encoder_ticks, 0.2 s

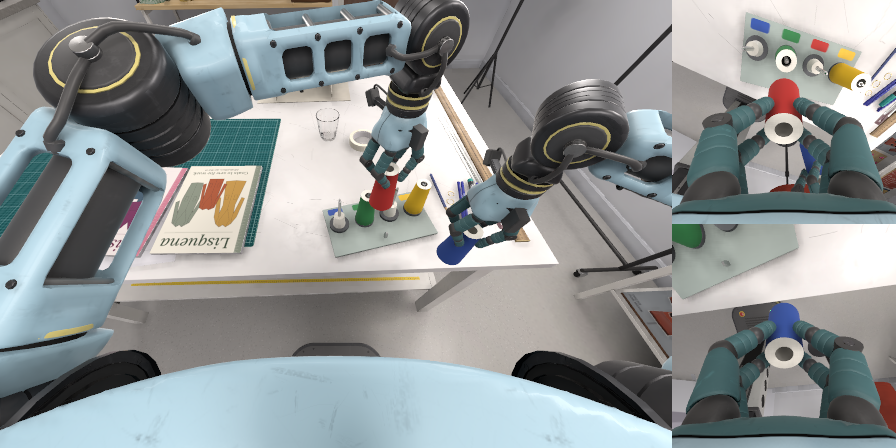R joints 105 77 -93 137 -79 96 -24, 334 -250 195, 0 0 -100, -9 -100 0, 16, tips 19 -16 131, 19 17 131, -19 18 130, -19 -18 130. L joints 109 -5 -94 68 -71 91 12, 444 -105 239, 0 0 -100, 49 -87 0, 19, tips 18 17 130, 19 -18 130, -19 -18 129, -19 18 130. Torso joints 721. Base. Head 0 57. Camera 123 -4 557, 54 0 -84, 0 -100 0
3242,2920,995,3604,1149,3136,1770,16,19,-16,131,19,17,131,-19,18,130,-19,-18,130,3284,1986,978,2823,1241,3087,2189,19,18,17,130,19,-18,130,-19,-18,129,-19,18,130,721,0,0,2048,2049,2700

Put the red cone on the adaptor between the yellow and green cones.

3242,2921,996,3606,1149,3137,1771,2,19,-8,128,21,1,124,-17,4,125,-17,0,123,3284,1987,979,2825,1241,3087,2191,3,18,12,128,22,-6,126,-16,-6,126,-16,3,124,721,5,-20,2053,2049,2700
